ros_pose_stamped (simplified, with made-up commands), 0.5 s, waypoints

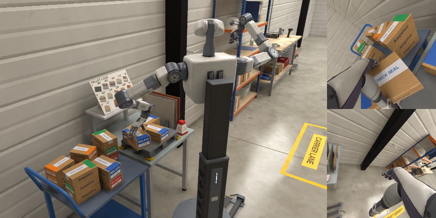R 490 -427 796, 0 0 -100, 100 0 0, 96, tips 15 -12 123, 21 106 124, 4 106 125, -13 107 122, -28 104 102. L 294 414 215, -11 -5 -99, 25 -97 2, 96, tips 14 17 121, 22 -111 120, 4 -110 124, -12 -110 120, -28 -104 102. Base. Camera -1412 716 1202, 87 -26 -41, -28 -96 -1
right_pose: {position: {x: 0.4896, y: -0.4268, z: 0.7956}, orientation: {x: 0.707, y: 0.707, z: -0.001, w: 0.000}}
right_gripper: {position: 0.0960}
right_thumb: {thumb_x: 0.0149, thumb_y: -0.0120, thumb_z: 0.1231}
right_index: {index_x: 0.0211, index_y: 0.1056, index_z: 0.1242}
right_middle: {middle_x: 0.0039, middle_y: 0.1063, middle_z: 0.1253}
right_ring: {ring_x: -0.0125, ring_y: 0.1067, ring_z: 0.1216}
right_little: {little_x: -0.0281, little_y: 0.1044, little_z: 0.1022}
left_pose: {position: {x: 0.2939, y: 0.4136, z: 0.2151}, orientation: {x: 0.990, y: 0.124, z: -0.060, w: 0.017}}
left_gripper: {position: 0.0960}
left_thumb: {thumb_x: 0.0136, thumb_y: 0.0168, thumb_z: 0.1206}
left_index: {index_x: 0.0219, index_y: -0.1115, index_z: 0.1205}
left_middle: {middle_x: 0.0042, middle_y: -0.1101, middle_z: 0.1241}
left_ring: {ring_x: -0.0119, ring_y: -0.1103, ring_z: 0.1199}
left_little: {little_x: -0.0282, little_y: -0.1041, little_z: 0.1024}
base: {forward: 0.0000, left: 0.0000, turn_left: 0.000}

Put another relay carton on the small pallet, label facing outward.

right_pose: {position: {x: 0.4889, y: -0.4283, z: 0.7953}, orientation: {x: 0.707, y: 0.707, z: 0.000, w: 0.000}}
left_pose: {position: {x: 0.3554, y: 0.3440, z: 0.2495}, orientation: {x: 0.946, y: 0.318, z: -0.056, w: 0.030}}
left_thumb: {thumb_x: 0.0083, thumb_y: -0.0039, thumb_z: 0.1237}
left_index: {index_x: 0.0205, index_y: -0.0921, index_z: 0.1255}
left_middle: {middle_x: 0.0052, middle_y: -0.0935, middle_z: 0.1258}
left_ring: {ring_x: -0.0115, ring_y: -0.0989, ring_z: 0.1229}
left_little: {little_x: -0.0282, little_y: -0.1042, little_z: 0.1027}
base: {forward: 0.0000, left: -0.0001, turn_left: 0.000}
